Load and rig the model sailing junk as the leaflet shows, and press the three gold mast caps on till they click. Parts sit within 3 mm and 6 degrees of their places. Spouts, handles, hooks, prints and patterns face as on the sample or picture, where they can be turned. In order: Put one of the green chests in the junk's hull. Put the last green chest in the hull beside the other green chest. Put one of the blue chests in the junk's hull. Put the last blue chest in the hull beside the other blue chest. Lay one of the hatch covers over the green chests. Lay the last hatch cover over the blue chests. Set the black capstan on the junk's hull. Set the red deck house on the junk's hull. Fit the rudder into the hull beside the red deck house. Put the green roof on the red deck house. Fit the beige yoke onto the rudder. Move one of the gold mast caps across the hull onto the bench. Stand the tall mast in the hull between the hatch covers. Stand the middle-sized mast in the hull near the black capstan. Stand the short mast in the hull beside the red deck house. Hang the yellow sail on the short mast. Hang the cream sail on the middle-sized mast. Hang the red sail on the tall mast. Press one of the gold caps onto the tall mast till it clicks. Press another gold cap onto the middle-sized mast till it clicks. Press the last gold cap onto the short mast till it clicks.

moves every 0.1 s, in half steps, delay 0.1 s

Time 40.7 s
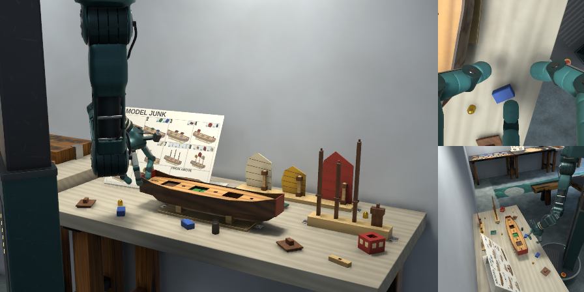C514 R440633661518598496427511433048t500468652i528516652m472516652e434599591

hold
hold
hold
hold
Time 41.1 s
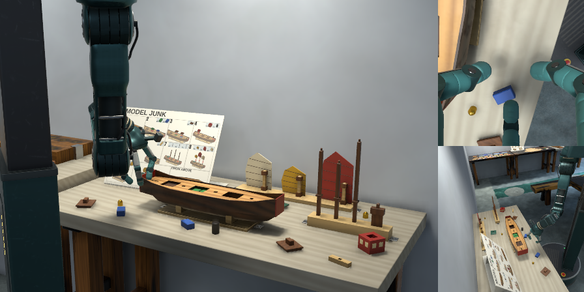C514 R440633661518598496427511433048t500468652i528516652m472516652e434599591

R491512506500502503500 B500500500
R476524510501504507500
R459538515504508513500
R449548519505512517500
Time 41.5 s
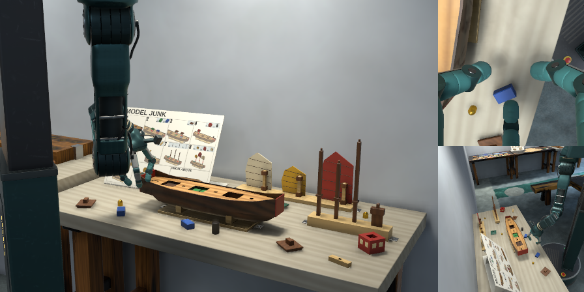C514 R439636662516599496425509434048t500468652i528516652m472516652e434599592

R446554522505512517500
R449554522505510517500
R460544516503508514500
R474530511503506509500
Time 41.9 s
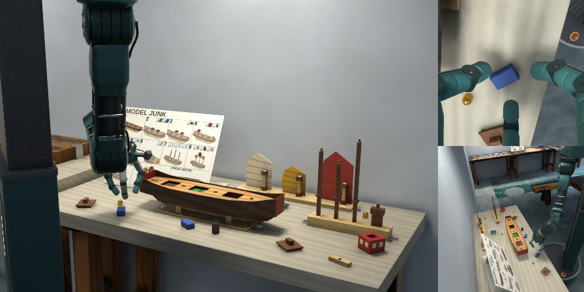C514 R427647667504600499420503440048t500468652i528516652m472516652e432598595

R487514504
hold
R500500500
hold
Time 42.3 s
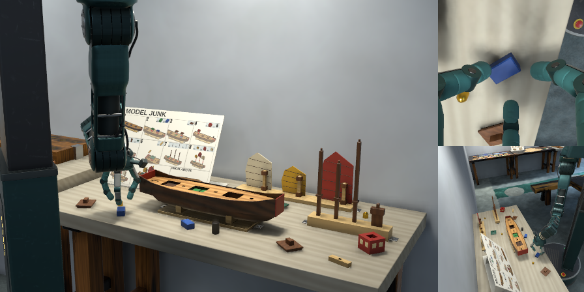C514 R424651668500600500418500443048t500468652i528516652m472516652e431597596

hold
R500512500499498501500
R499526501499494501500
R500538503500494500500
